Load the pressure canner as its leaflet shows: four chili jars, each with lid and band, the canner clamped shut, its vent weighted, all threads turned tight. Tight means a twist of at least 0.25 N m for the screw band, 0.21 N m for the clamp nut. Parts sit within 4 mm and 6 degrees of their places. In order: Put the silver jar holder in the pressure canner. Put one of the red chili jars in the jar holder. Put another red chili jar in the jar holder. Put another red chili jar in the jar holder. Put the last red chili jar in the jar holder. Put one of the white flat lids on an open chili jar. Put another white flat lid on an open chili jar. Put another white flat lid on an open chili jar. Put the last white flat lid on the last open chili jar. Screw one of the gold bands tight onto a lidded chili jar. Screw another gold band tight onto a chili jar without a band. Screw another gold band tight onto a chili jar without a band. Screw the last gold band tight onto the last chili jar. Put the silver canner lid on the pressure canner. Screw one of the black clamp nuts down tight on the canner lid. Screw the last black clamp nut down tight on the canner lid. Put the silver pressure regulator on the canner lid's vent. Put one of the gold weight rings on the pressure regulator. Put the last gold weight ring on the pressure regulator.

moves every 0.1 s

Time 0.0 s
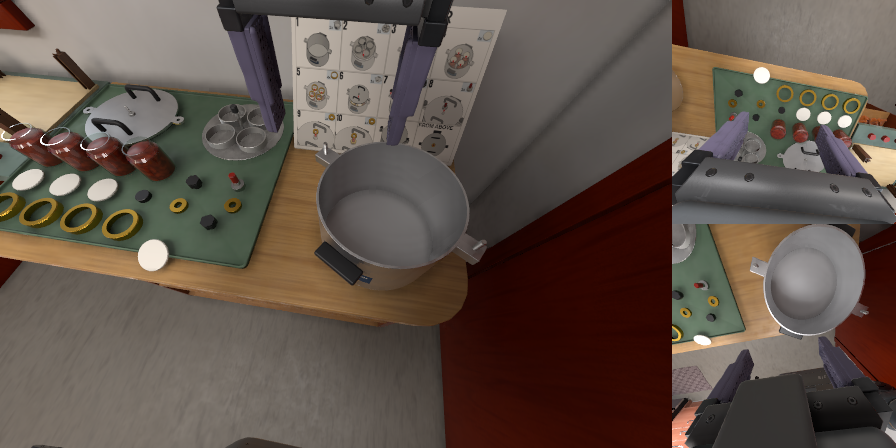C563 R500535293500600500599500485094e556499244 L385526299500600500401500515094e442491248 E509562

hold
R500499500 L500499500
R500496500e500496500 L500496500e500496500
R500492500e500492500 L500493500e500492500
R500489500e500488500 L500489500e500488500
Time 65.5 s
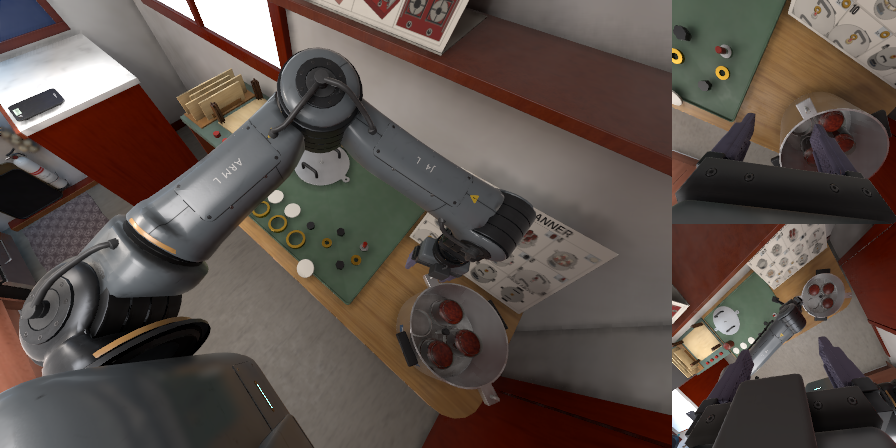C563 R556514282504598519542516410094e552496202 L557645291500600500593500462077e495548317 E547563

L468506531500495500500
L462507538500494500500
L458508541499493500500e457499529
L457508542499493500500e455500526
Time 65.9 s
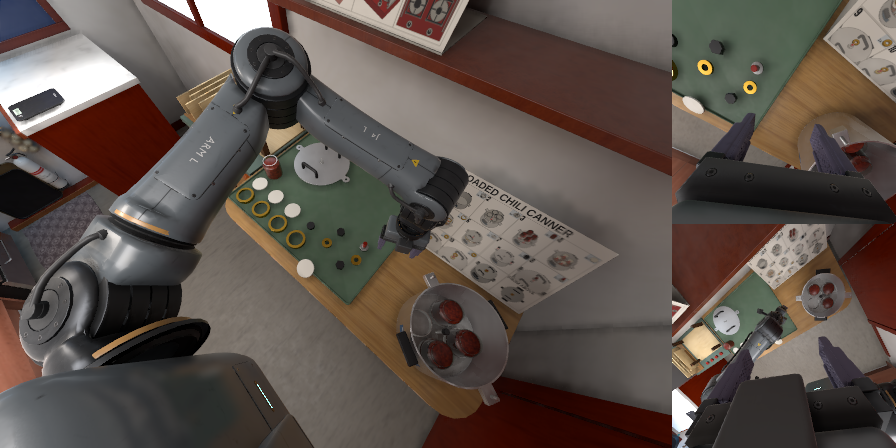C563 R556514282504598519542516410094e552496202 L540648308500600500596500472077e479548330 E547563

L458508542500493500500
L458508541500493501500
L458507541500493501500
L457508542500493500500
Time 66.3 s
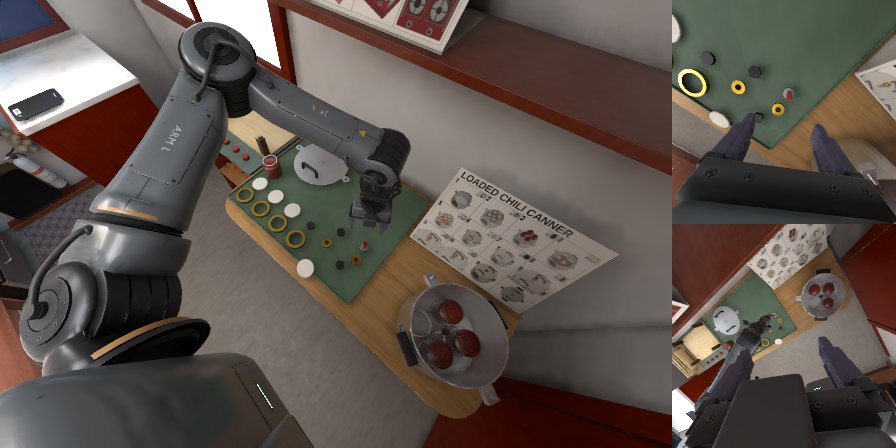C563 R556514282504598519542516410094e552496202 L521651326500600499598500482077e458550339 E547563

L457508542500493500500e454503510
L458508542501492500500e457502506
L459508542501492500500e458505504
L457508541500493501500e460507502
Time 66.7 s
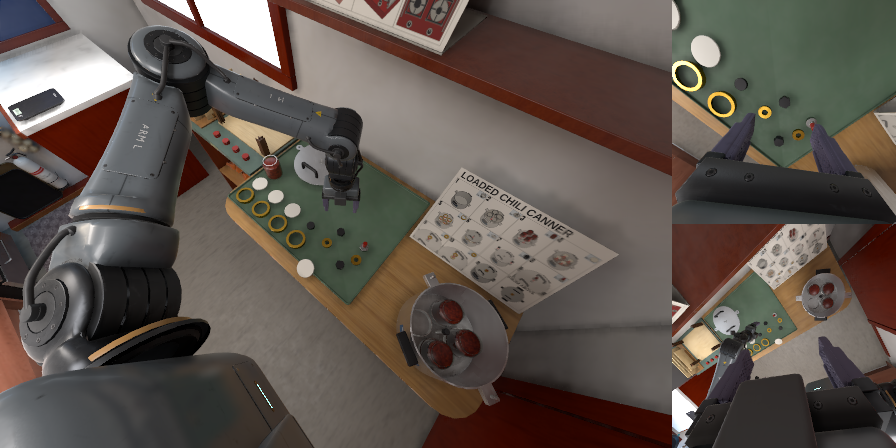C563 R556514282504598519542516410094e552496202 L502655345500600500600500494077e438553342 E547563

L458507541500493500500e460511500
L458508542500493500500e461516499
L457509542500493500500
L458508542501493500500
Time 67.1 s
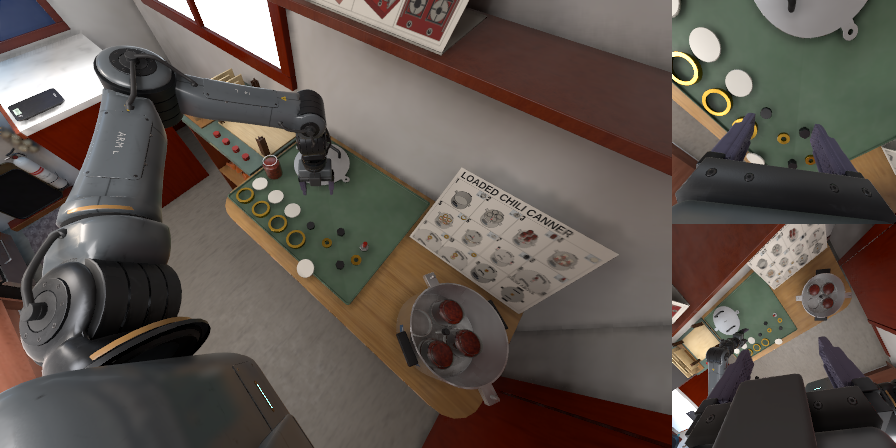C563 R556514282504598519542516410094e552496202 L483658363500600499600500504077e421558341 E547563

L458508541501493501500
L458508541500493500500
L458508542500493500500
L457508542501493500500
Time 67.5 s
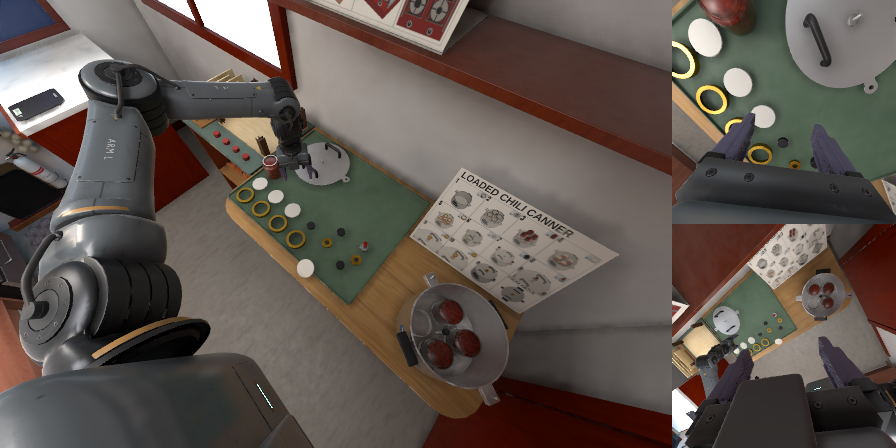C563 R556514282504598519542516410094e552496202 L464662382500600499599500515077e413562340 E547563

L458508542501493500500
L457508542500493501500e500511502
L459507541500493500500
L460507539501493500500
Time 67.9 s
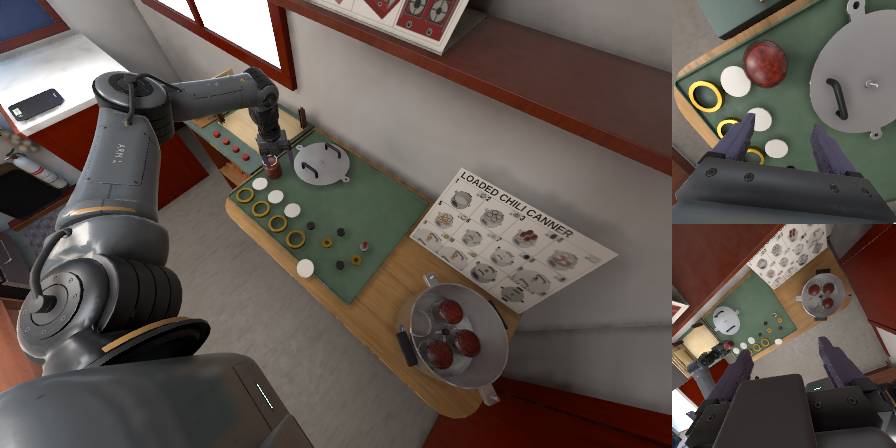C563 R556514282504598519542516410094e552496202 L445665400501600499597500526077e413566340 E547563

L463506537501493500500
L472506529500495500500
L480505521501497501500
L489502512501498501500
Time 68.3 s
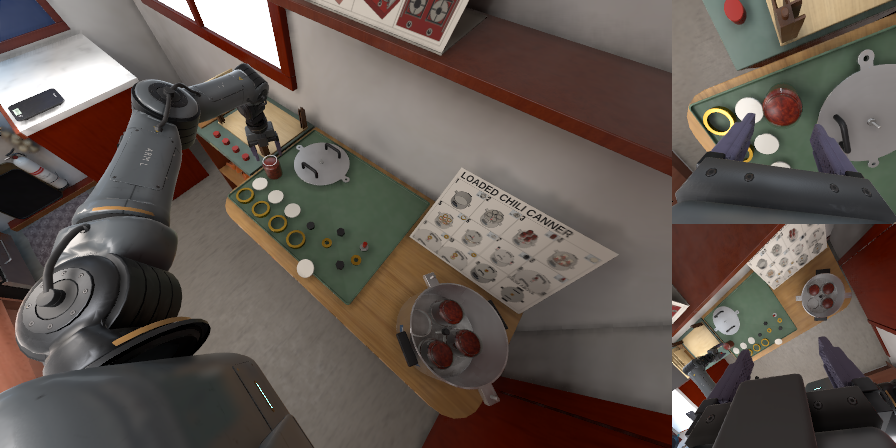C563 R556514282505598519542516410094e552496202 L433668411500600500595500532077e422571342 E547563

L494500507
hold
hold
hold
hold
